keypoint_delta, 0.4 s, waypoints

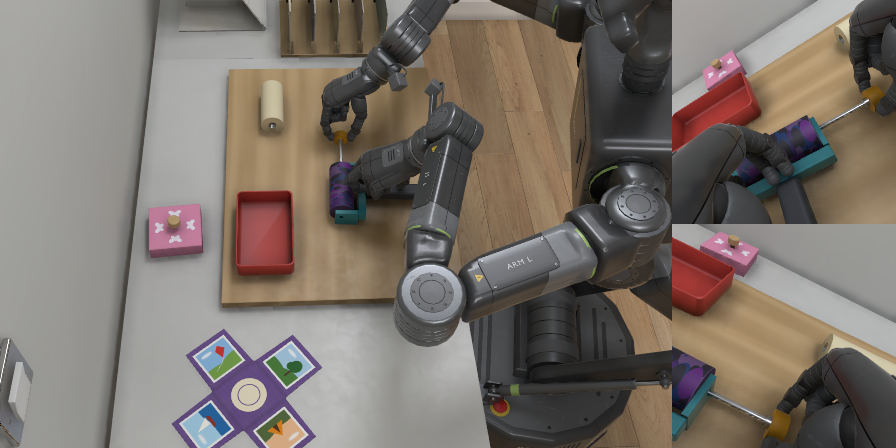R 56 1112 991, -1 97 -24, -100 -1 -1, 10, tips 16 30 124, 15 65 125, 7 44 66, -10 41 58, -21 40 53. L 125 1096 862, 3 99 16, 100 -4 4, 53, tips 13 -10 124, 24 -78 125, 7 -77 122, -10 -41 62, -22 -40 56. Camera 1160, 3 82 57, 100 -4 0

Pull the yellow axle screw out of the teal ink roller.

R491511561504494486524496486t501518494i503480493m500501497r500500499l500501499 L501514499487499499517500500t502495500i500499500m499499502r500500500l500500500
